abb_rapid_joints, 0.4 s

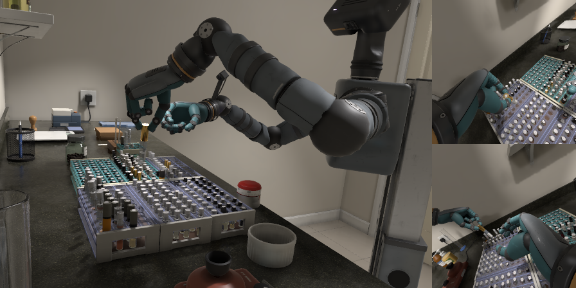R joints 55 7 -48 88 -112 41 -126, 472 197 198, -27 90 -34, 93 33 14, 28, tips 15 25 124, 24 68 126, 6 68 125, -10 40 66, -22 39 60. L joints 74 81 -46 102 78 -76 47, 478 360 218, 19 -27 -94, -93 -37 -8, 3, tips 15 -33 124, 16 -58 125, 6 -44 65, -10 -41 57, -22 -41 52. Torso joints 731. Camera 153 969 332, 27 -94 -20, -95 -29 8
T_ROB_R: MoveAbsJ [55.0,7.5,-48.4,88.4,-111.7,40.6,-126.3], vmax, fine, tool0;
T_ROB_R: g_MoveTo 28.1;
T_ROB_R: Set_thumb [14.6,25.3,124.2];
T_ROB_R: Set_index [23.6,68.4,125.6];
T_ROB_R: Set_middle [5.9,68.2,125.3];
T_ROB_R: Set_ring [-10.1,40.0,66.2];
T_ROB_R: Set_little [-21.8,39.2,60.0];
T_ROB_L: MoveAbsJ [74.5,80.7,-46.3,102.5,77.7,-75.7,47.1], vmax, fine, tool0;
T_ROB_L: g_MoveTo 2.7;
T_ROB_L: Set_thumb [15.2,-33.1,124.1];
T_ROB_L: Set_index [15.9,-57.6,125.2];
T_ROB_L: Set_middle [6.4,-44.0,64.7];
T_ROB_L: Set_ring [-9.8,-41.0,57.4];
T_ROB_L: Set_little [-21.7,-40.9,52.2];
Set_torso [731.2];

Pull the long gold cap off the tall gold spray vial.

T_ROB_R: MoveAbsJ [55.1,7.4,-48.4,88.1,-111.7,40.5,-126.4], vmax, fine, tool0;
T_ROB_R: g_MoveTo 28.2;
T_ROB_R: Set_thumb [14.7,24.9,124.3];
T_ROB_R: Set_index [23.5,68.5,124.9];
T_ROB_R: Set_middle [5.9,68.4,125.4];
T_ROB_R: Set_ring [-10.2,40.0,66.2];
T_ROB_R: Set_little [-21.3,38.4,59.5];
T_ROB_L: MoveAbsJ [70.2,89.7,-45.4,120.5,80.7,-64.8,61.6], vmax, fine, tool0;
T_ROB_L: g_MoveTo 0.0;
T_ROB_L: Set_thumb [16.3,-43.7,121.1];
T_ROB_L: Set_index [17.9,-47.7,121.8];
T_ROB_L: Set_middle [6.4,-44.5,63.5];
T_ROB_L: Set_ring [-10.3,-42.3,56.1];
T_ROB_L: Set_little [-21.5,-41.4,51.0];
